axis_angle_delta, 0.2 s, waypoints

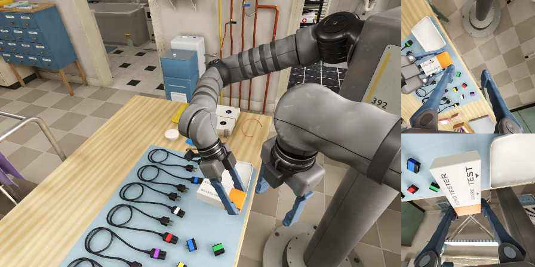R 456 -142 92, -18 43 -89, -82 -56 -11, 59. L 445 -29 219, -6 -9 -99, 1 100 -10, 70. Camera 706 146 662, -36 -67 -65, -85 52 -6

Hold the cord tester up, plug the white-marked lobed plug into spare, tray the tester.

right position: -3.0 -3.6 3.9; rotation: 0.06 -0.56 0.83 21.4; gripper: 4.5
left position: 2.7 -2.0 -3.6; rotation: -0.21 0.19 0.96 21.3; gripper: 4.8
